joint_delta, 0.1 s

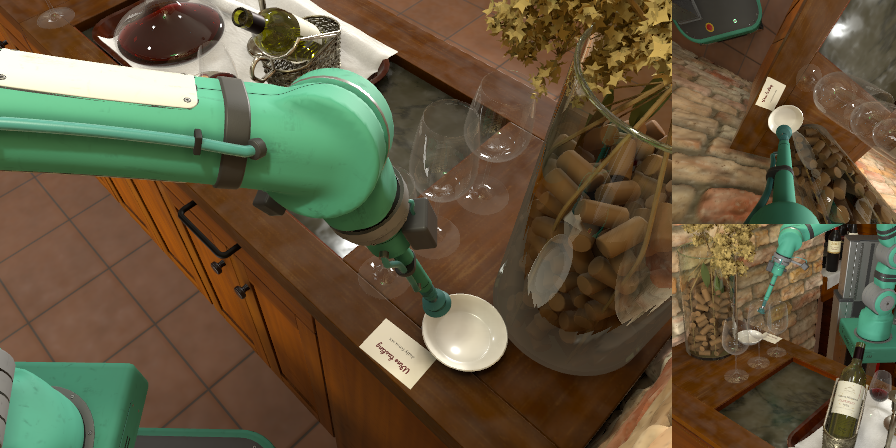R joints 77 -7 18 100 -13 56 3, 183 -520 119, 10 -35 -93, 99 -7 13, 40. Torso joints 500. Camera -121 -445 680, 59 6 -80, 3 -100 -5

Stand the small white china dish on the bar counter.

R494554511471499467392500
